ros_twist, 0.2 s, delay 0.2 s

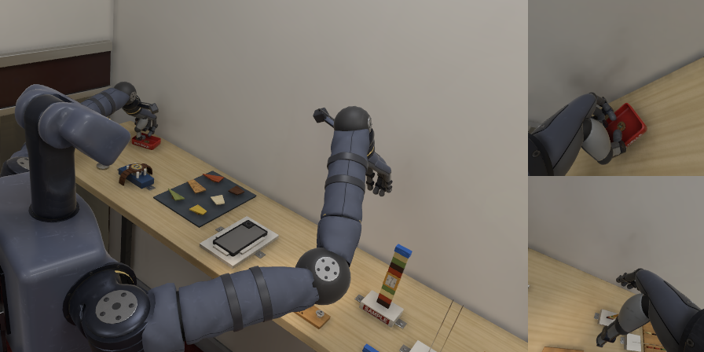R 666 -171 285, 0 0 -100, 100 0 0, 96, tips 15 -12 123, 21 106 124, 4 106 125, -13 107 122, -28 104 102. L 605 688 19, 0 0 -100, -90 -43 0, 10, tips 17 -30 107, 18 -64 108, 6 -44 68, -10 -42 60, -22 -41 55. Camera -199 -741 855, 61 62 -49, 76 -62 16

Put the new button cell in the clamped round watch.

right_twist: {linear: {x: 0.000, y: 0.000, z: 0.000}, angular: {x: 0.00, y: 0.00, z: 0.00}}
right_gripper: {position: 0.096}
right_thumb: {thumb_x: 0.000, thumb_y: 0.000, thumb_z: 0.000}
right_index: {index_x: 0.000, index_y: 0.000, index_z: 0.000}
right_middle: {middle_x: 0.000, middle_y: 0.000, middle_z: 0.000}
right_ring: {ring_x: 0.000, ring_y: 0.000, ring_z: 0.000}
right_little: {little_x: 0.000, little_y: 0.000, little_z: 0.000}
left_twist: {linear: {x: -0.009, y: -0.137, z: 0.131}, angular: {x: 0.00, y: 0.00, z: -0.12}}
left_gripper: {position: 0.015}
left_thumb: {thumb_x: 0.000, thumb_y: 0.021, thumb_z: 0.000}
left_index: {index_x: 0.003, index_y: -0.020, index_z: -0.005}
left_middle: {middle_x: 0.000, middle_y: 0.001, middle_z: 0.017}
left_ring: {ring_x: 0.000, ring_y: 0.000, ring_z: 0.000}
left_little: {little_x: 0.000, little_y: 0.000, little_z: 0.000}
